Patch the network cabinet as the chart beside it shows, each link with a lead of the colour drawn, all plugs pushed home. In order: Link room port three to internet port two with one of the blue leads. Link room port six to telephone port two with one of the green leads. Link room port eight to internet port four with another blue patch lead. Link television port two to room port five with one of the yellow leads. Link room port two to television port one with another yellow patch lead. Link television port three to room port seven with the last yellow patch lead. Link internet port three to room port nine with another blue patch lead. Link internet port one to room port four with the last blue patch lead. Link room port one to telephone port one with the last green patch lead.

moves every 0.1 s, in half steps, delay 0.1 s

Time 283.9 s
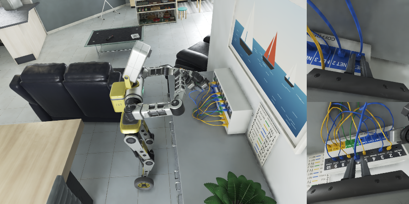C542 R567737531571570499500501600015e515709461 L603780584570571501498500600015e504748624

hold
L503498500
L510500500
L507500499
L503500500499500498515
hold
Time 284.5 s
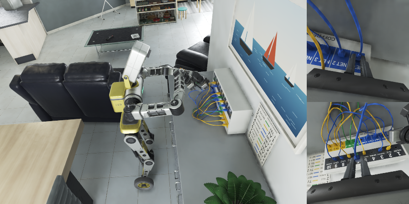C542 R566737532571570499500501600015e515709461 L603780584570572501498500600015e505748623

hold
hold
L496498501
L487486500
L477472501e494482521
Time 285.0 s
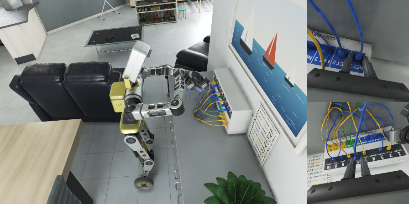C542 R566737531571570499500501600015e515709461 L602780584570571501498500600030e504748624

L466452500e490478526
L456440500e487478529
L449428498
L445420499
L442416502
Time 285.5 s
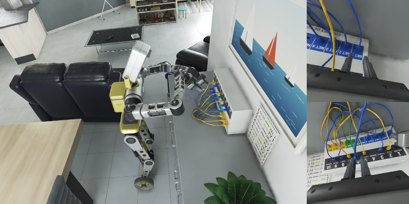C542 R566737532571570499500501600015e515709461 L592765584570571501498501600030e501741632

R501502504 L441416507502500499500
R506508526 L443418522500500497500
R515518553 L442422537499500496500
R526530572 L445430556499502493500
R538538577 L450438568501502492500e441472554
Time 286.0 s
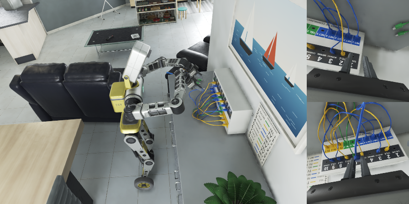C542 R568740539571571499500501600015e517711471 L576743589573569501498500600030e493734642

R550540560e502518566 L459448563501500492500e441474548
R556540537e500516547 L468460550499500493500
R561540517 L483478527
R563538507
R555532504
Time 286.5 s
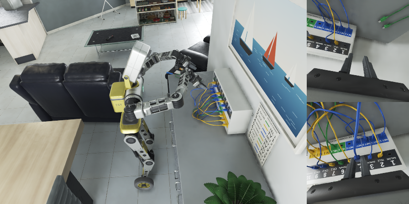C542 R582750550571571499500501600015e517716484 L568733602577564500499501600030e483730650

R543524501
R523514499 L500500500502500499500
hold
hold
hold
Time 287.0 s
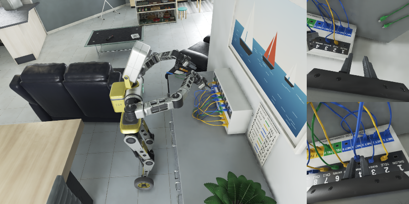C542 R590755551571570500500501600015e517719487 L568733602577564501499500600030e483730650

hold
hold
hold
hold
hold
R517498496499498498500
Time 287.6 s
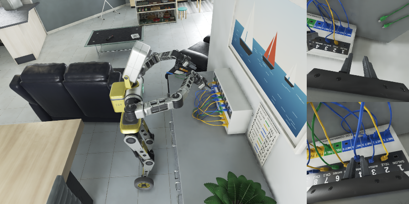C542 R590755551571570499500501600015e517719487 L568733602577564501499500600030e483730650

R532496492
R535498495
R527500498
R520500502
R516500500
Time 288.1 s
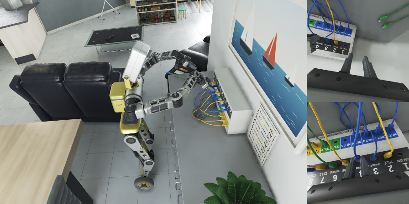C542 R597754549572570500499502600015e516719491 L568733602577564501499500600030e483730650

R513500500
R513502500
R511502501
R514500501
R521500501
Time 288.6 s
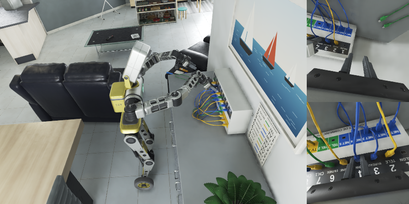C542 R600754550572570500499501600015e516720494 L568733602577564501499500600030e483730650

R526500500 L501502502
R528500500499500498500
R531502500
R528502500
R530502499
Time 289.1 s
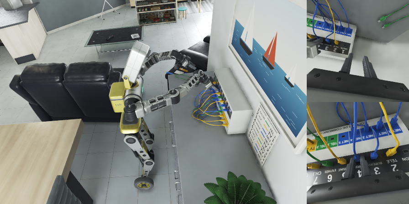C542 R602754550570572499499503600015e514720500 L567732602577564501499500600030e482730650

hold
hold
R520502499
R510502500
R503502500
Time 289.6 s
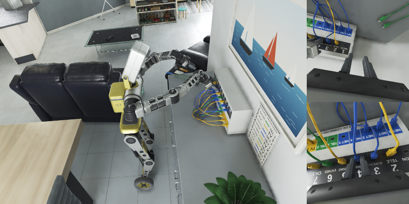C542 R602754550570571499499503600015e515720498 L567733602577564501499500600030e483730650

R500502500
R500500500
L500500500
R498500501
hold
hold
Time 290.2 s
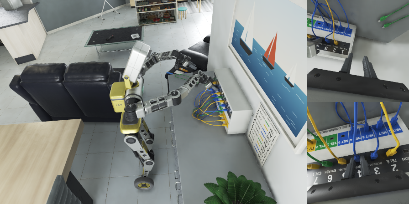C542 R602754550572570499499502600015e515720496 L568733602577564501499500600030e483730650

R506500501
R511498501
R508498501
R503500500500498497515
hold
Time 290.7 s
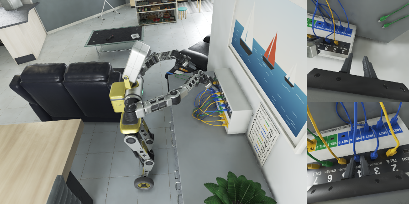C542 R602754550571570499499502600030e515720497 L568733602577564501499500600030e483730650

hold
hold
R497496500
R489486499e504484489
R477470501
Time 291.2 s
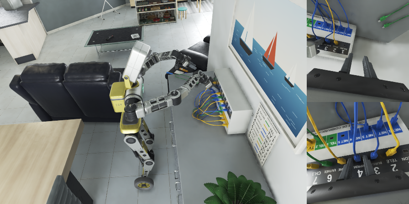C542 R602753550572570500498502600030e515719495 L568733602577564501499500600030e483730650

R462454501
R448444499
R435440497
R426442491 L499500493
R425448472500502497500 L500498459501500494500
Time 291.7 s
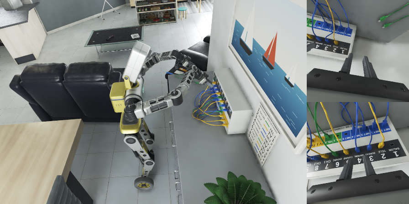C542 R587739549572569500498502600030e516711485 L568733602577564501499500600030e483731650

R433456447501502494500e500470422 L502496421500502487500
R452472417501500492500e497478402 L502496399500502484500
R470488401501500489500 L501496398500500484500
R480500392501502489500 L502496399500500484500
R482500390501502489500 L503496407500502487500
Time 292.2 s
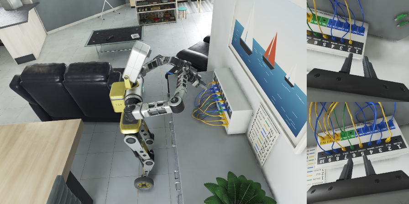C542 R575733528578563500499502600030e514707459 L568732577585553500500500600030e497733638

R482498390501502489500e466510390 L501498442501502492500
R482498390501500489500e456508394 L499498480
R482498393500500487500
R483498397500502487500
R486500411501502489500
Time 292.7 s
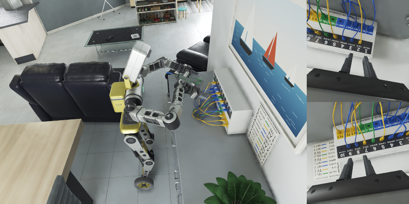C542 R570732499585553500500501600030e502712431 L568732570586550499501500600030e501733633

R490498431501500492500
R494498461
hold
hold
hold
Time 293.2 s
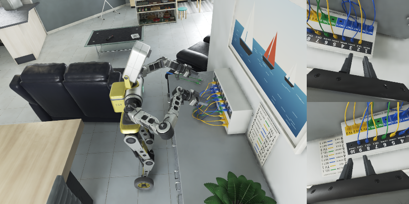C542 R568732490587550500500500600030e496714423 L568732570586550499501500600030e501733633

B500500501
B500500511
B500500529
B500500546
R501500504 L498500504 B500500554
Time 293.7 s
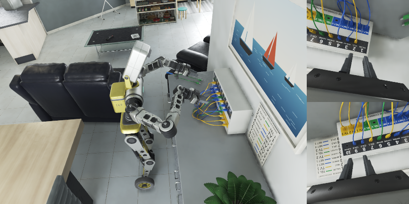C542 R571732500586550506492500600030e504714428 L565732580586550506493500600030e493733638

B500500551
L500500500 B500500539
B500500520
R500500497
R499500496 L502500496
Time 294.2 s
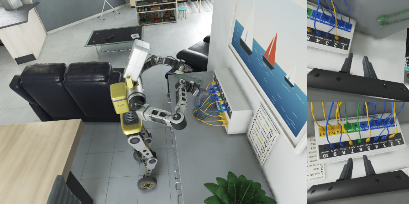C542 R573732517585550516481500598030e515714438 L558732596585550516482500598030e480733645

hold
R500500500
hold
hold
L511514517501512504508
L522530536502524509500
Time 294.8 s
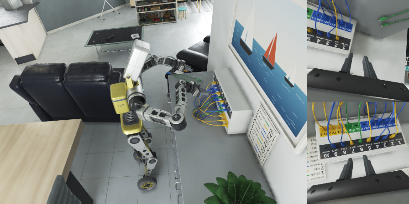C542 R573732516585550516481500598030e515714437 L559732595585550515483500599032e479734646

L532544554502536512500
L538550562503542513500
L539556566501546514500
L538556568501546514500
L536556566503544513500
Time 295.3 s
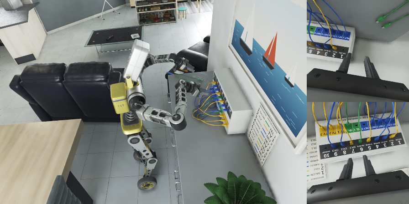C542 R573732516585550516481500598030e515714437 L568745610578561487518498598038e467736653

L533558559503542510500
L527564548502536509500
L520568540502528509500
L515570531504522507500
L512572524502516506500
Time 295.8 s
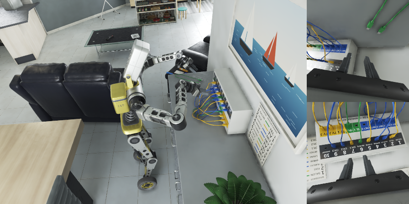C542 R573732517585550516481500598030e515714437 L575761624564568464549500587038e470741650

L510572518503512503500
L507570515503510503500
L506560511501508502500
L505548509501506502500
L502526506
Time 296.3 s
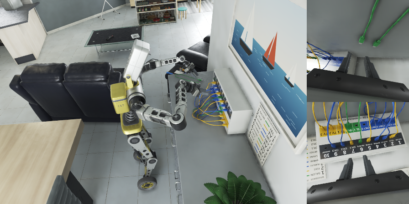C542 R573732517585550516481500598030e515714437 L578779628558570459557500582038e474747646

hold
hold
hold
L509524495
L516546492498500501500
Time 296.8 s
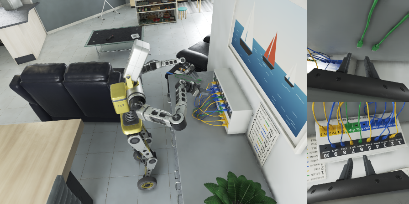C542 R573732517585550516481500598030e515714437 L578783629558570459558500581038e475748645

L514550491e513512484
L506538495
L502530499
L500524500
L500514500
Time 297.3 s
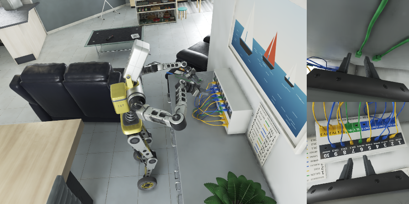C542 R573732517585550516481500598030e515714437 L580793627557570458558501581038e477751642

hold
hold
L500500500500500500462
hold
hold
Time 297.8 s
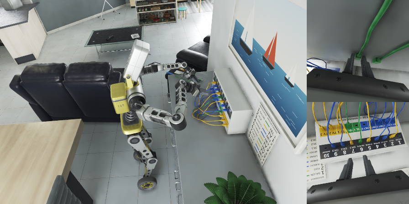C542 R573732516585550516481500598030e515714437 L580794627557570458558501581015e477751642

hold
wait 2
R500500500500500500525 L497478503
L494454505503500500500
L491430508506500501500
L489418509508500504500
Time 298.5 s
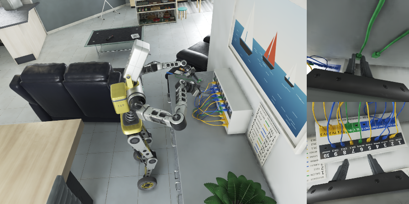C542 R573732517585550516481500598055e515714437 L579785628557571460558499581015e476748645

L491406508511498504500
L494400505517498504500
L500394503526498507500e520434502
L506390501534496506500
L507388499538494505500
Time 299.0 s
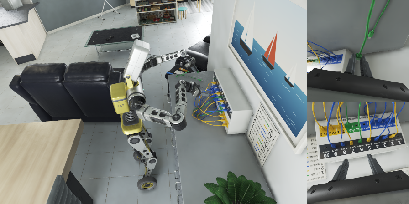C542 R573732517585550516481500598055e515714437 L578758630555580476556486581015e479733647

L507390499539492504500
L508388501540488501500
L510386500540486498500
L511384501543484496500
L510384502545482491500e524426460
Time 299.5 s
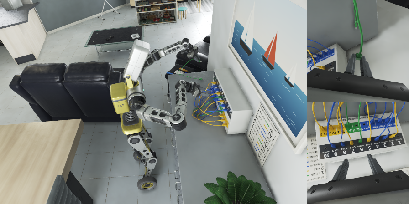C542 R573732517585550516481500598055e515714437 L580728630555582513547456576015e487715638

L511386501545480486500e518430459
L511388501547478482500
L511394501548476476500
L513398500547476472500
L512402498543478470500
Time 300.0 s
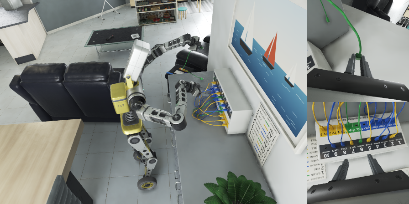C542 R573732516585550516481500598055e515714437 L583698630561556556521421557015e492700627

R500502503501502502500 L509402498541478468500
R496508514506506511500 L509404498540478464500
R492516528515514521500 L509408495541480461500e508476465
R488524541522522533500 L507410496539482460500e508478465
R485530551527526540500 L506410495537484459500
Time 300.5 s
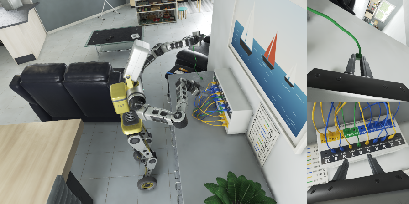C542 R572735522578560514492489599055e519714444 L586673629559510580483405524015e494693617

R482532557530528543500 L505412493537484459500
R482532557530528543500 L504416492535484458500
R482532557528528544500 L502428493530488465500
R482530559528528544500e518512553 L499444493524492472500
R480530561530528543500e514512548 L489460483513496484500
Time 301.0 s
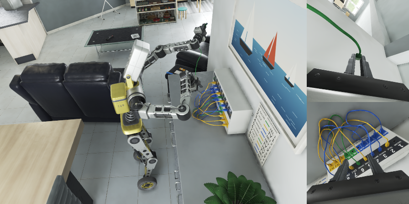C542 R567743537553583516527466590055e526716460 L586653627545469584450413494015e498692607

R480528561530528543500 L481470471505498493500
R482528559530528543500 L478472467
R482526559530528543500 L478474467
R480526561530528543500 L477474469
R480526561530528543500 L476474468
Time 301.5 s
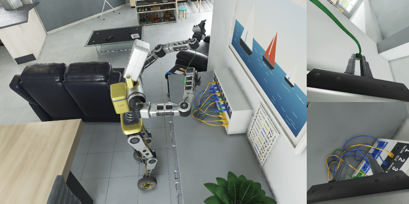C542 R562751553523592530563462568055e528723472 L581645619543465583448415492015e496688605

R481524562530528543500 L476472468
R481522562530528543500 L478472467
R483522564530528543500 L478474467
R484522562530528543500 L478474467
R484520562529528541500e495536522 L477474469
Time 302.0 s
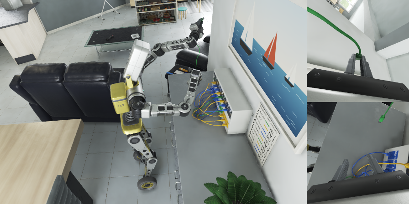C542 R557757570498585552590479538055e528734480 L574638611543466583448415492015e495684601

R484518560529526541500 L478472467
R486516553526524535500 L476472468
R489512540520518527500 L479476471
R495506522510510515500 L488484482
L495494494
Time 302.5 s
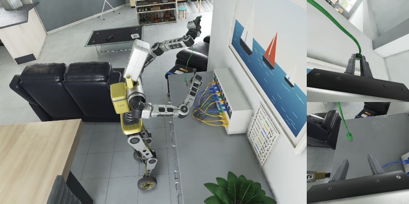C542 R554760582487571569598500518055e526742484 L569632603543466583448415492015e493680597

L500500500
hold
hold
hold
hold
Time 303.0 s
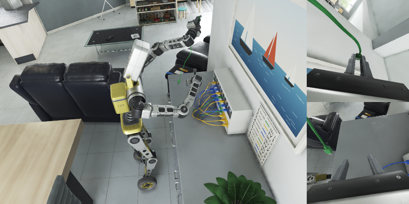C542 R554760582487571569598500518055e526742484 L569632603543466583448415492015e493680597

hold
hold
hold
hold
hold
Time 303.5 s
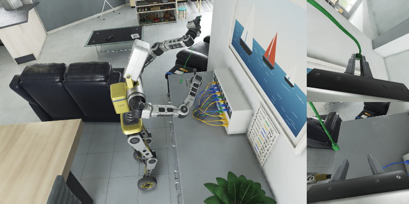C542 R554760582487571569598500518055e526742484 L569632603543466583448415492015e493680597

hold
hold
hold
hold
hold
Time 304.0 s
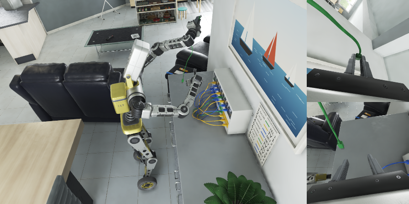C542 R554760582487571569598500518055e526742484 L569632603543466583448415492015e493680597

hold
hold
hold
hold
hold
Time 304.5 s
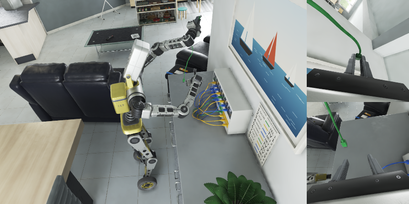C542 R554760582487571569598500518055e526742484 L569632603543466583448415492015e493680597

hold
hold
hold
hold
hold
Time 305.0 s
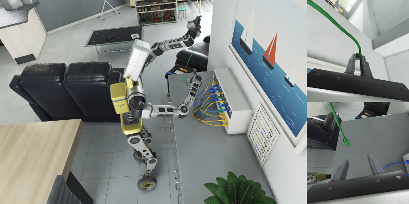C542 R554760582487571569598500518055e526742484 L569632603543466583448415492015e493680597

hold
hold
hold
hold
hold
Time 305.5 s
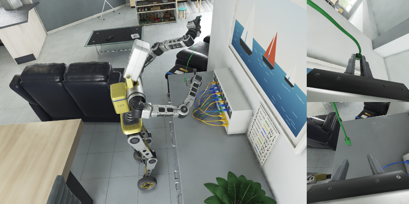C542 R554760582487571569598500518055e526742484 L569632603543466583448415492015e493680597

hold
hold
hold
hold
hold
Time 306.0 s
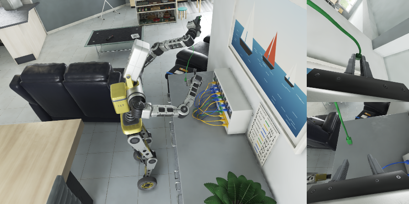C542 R554760582487571569598500518055e526742484 L569632603543466583448415492015e493680597

hold
hold
hold
hold
hold
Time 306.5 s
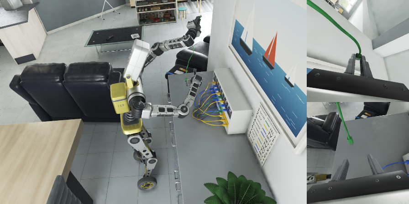C542 R554760582487571569598500518055e526742484 L569632603543466583448415492015e493680597

hold
hold
hold
hold
hold
hold
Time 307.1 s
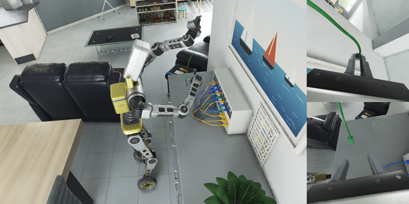C542 R554760582487571569598500518055e526742484 L569632603543466583448415492015e493680597

hold
R489500525503506503485
R478502549504510507500
R473502559504510507500
R476502553502510506500
R483502542501508504500
